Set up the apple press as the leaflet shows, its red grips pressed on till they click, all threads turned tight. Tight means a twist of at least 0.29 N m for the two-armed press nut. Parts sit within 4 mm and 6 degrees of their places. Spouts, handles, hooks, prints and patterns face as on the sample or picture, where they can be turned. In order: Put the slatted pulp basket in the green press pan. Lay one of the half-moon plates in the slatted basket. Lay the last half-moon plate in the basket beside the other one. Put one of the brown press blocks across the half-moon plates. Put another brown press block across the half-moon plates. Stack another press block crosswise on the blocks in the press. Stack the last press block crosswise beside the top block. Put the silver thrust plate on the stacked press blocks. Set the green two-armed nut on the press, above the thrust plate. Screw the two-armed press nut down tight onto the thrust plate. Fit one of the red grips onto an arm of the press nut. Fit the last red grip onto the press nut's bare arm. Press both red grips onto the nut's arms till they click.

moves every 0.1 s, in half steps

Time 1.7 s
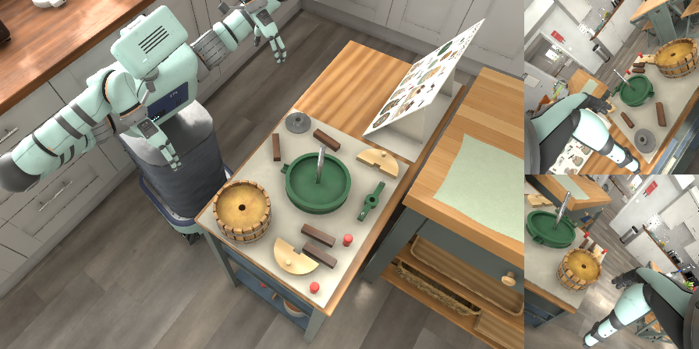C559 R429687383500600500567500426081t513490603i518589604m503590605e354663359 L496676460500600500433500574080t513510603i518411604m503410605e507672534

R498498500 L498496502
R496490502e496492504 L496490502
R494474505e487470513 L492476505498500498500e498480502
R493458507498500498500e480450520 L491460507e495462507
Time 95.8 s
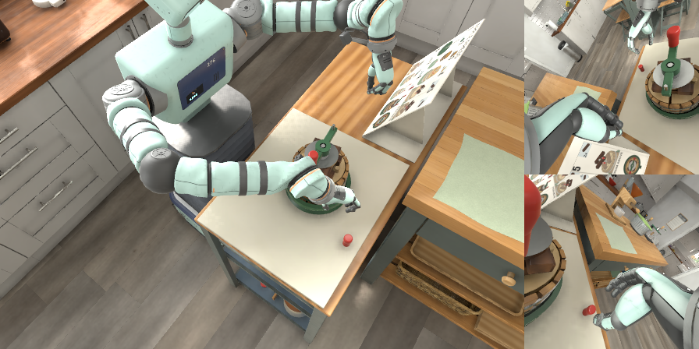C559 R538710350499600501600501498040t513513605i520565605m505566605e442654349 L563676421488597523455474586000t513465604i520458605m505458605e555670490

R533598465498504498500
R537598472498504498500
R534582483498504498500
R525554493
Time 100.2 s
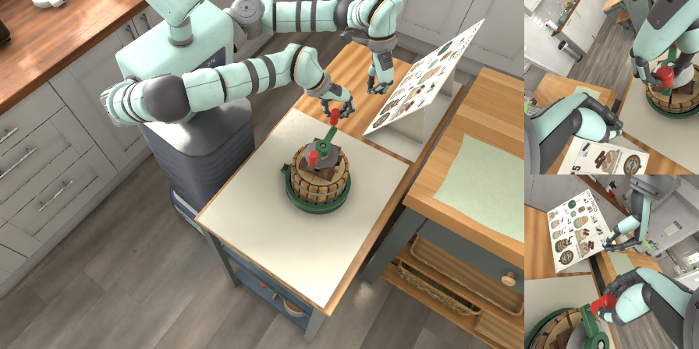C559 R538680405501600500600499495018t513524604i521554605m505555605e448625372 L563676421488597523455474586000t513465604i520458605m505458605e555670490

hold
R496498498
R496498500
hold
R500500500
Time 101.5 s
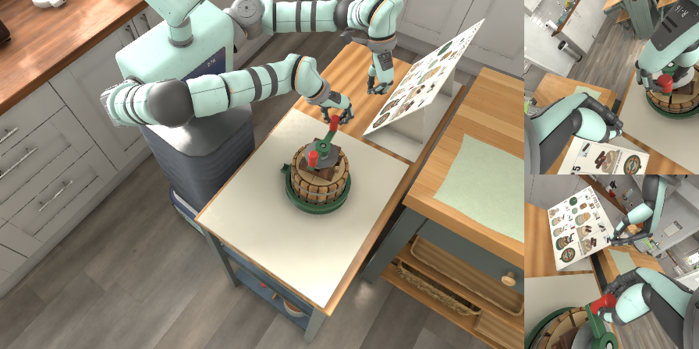C559 R539686405501600500600499495018t513524604i521554605m505555605e450627372 L563676421488597523455474586000t513465604i520458605m505458605e555670490

hold
hold
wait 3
R496498498
hold
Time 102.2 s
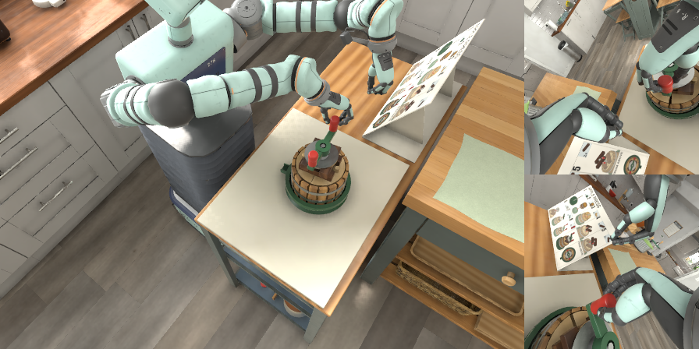C559 R538687405501600500600499495018t513524604i521554605m505555605e450627371 L563676421488597523455474586000t513465604i520458605m505458605e555670490

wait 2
Rt500505499i499498500m500497499
Rt500501500i500499500m500499500
Rt500499500i500501500m500501500
Rt500499500i500502500m500502500
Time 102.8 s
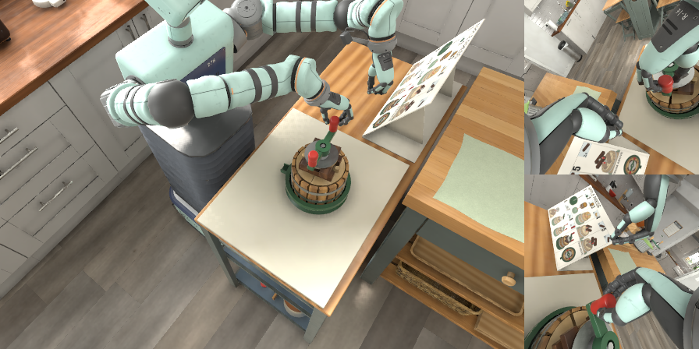C559 R538687404501600500600499495020t513522605i521555605m505556605e450627371 L563676421488597523455474586000t513465604i520458605m505458605e555670490

Rt500498500i500503500m500503500
Rt500497500i500503500m500503500
Rt500494500i500506500m500506500
hold
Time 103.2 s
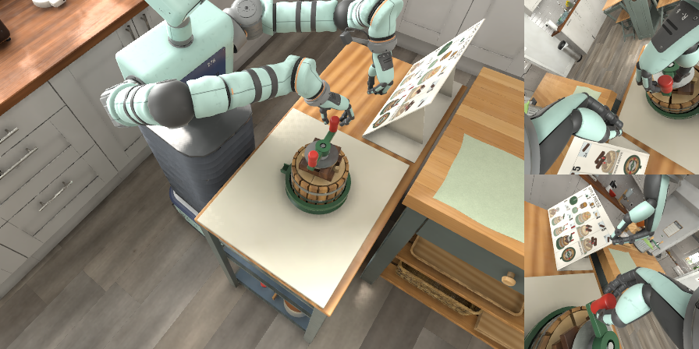C559 R538687404501600500600499495028t513519605i521559605m506560605e450627371 L563676421488597523455474586000t513465604i520458605m505458605e555670490

hold
Ri499502500m500501500
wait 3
R496496500
R496490500
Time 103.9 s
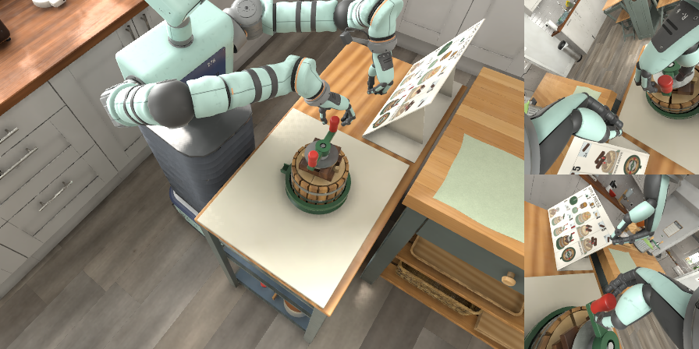C559 R538687404501600500600499495035t513516605i520563605m506563605e450627371 L563676421488597523455474586000t513465604i520458605m505458605e555670490

R496484500
R496474500
R496464500
R491456487500492500500t500506500i500495500m500495500 L485498493496498498500
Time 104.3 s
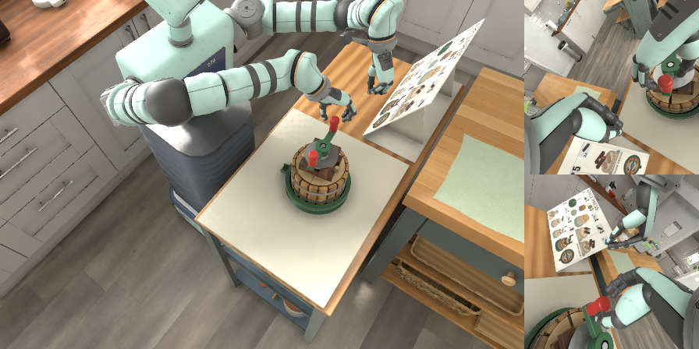C559 R538682405501600500600499495035t513516605i520563605m506563605e449626372 L563676421488597523455474586000t513465604i520458605m505458605e555670490

R478452464500480500500e472506465 L468500479491494495500
R462464441500470500500i500495500m500495500 L446500465487488491500
R451486426500464502500t500505500i500495500m500495500 L427502455483484490500
R448506421500462502500t500504500i500495500m500495500 L419506452481484488500e495512468
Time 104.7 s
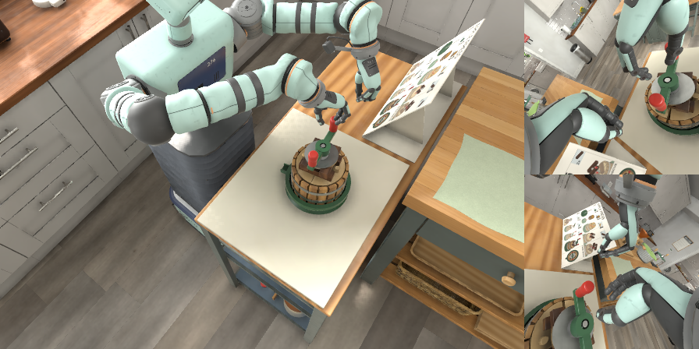C559 R532675393501600500599499515023t513522605i520557605m506557605e440630360 L553677413492599513447485583000t513465604i520458605m505458605e555671487

R450520421500462502500t500504500i500495500m500495500 L419512454481484488500e494514464
R459522432500468502500t500504500i500495500m500495500 L432514464483486490500e493506467
R471518455500478500500t500505500i500495500m500495500 L456508480489490493500e496504478
R484508477498486500500t500505500i500495500m500495500 L477502494
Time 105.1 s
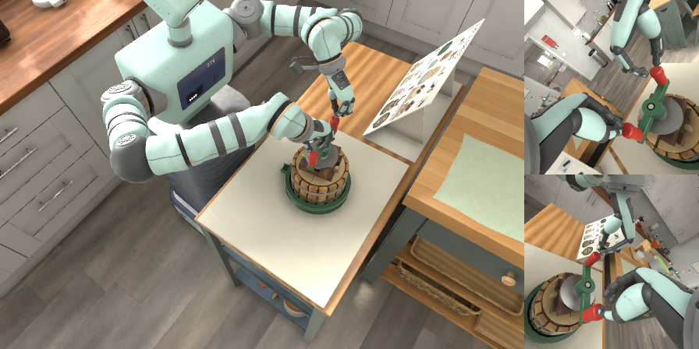C559 R523680378501600500592499538012t513527605i520551606m506551605e431640349 L539680405500600501438500578000t513465604i520458605m505458605e554672481

R493502495t500505500i500494500m500495500 L492500501498500500500
Rt500505500i500494500m500495500
Rt500505500i500494500m500494500
Rt500505500i500495500m500495500 L498496502
